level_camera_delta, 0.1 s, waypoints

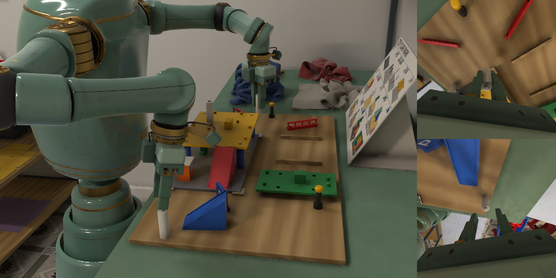R -111 436 771, -19 98 -5, 27 0 -96, 40. L 133 431 1311, 0 100 -1, 51 -1 -86, 19. Base. Camera 1338, -2 38 92, 100 4 0

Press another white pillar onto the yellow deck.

R500500500 L483466488501501500481 B500500500
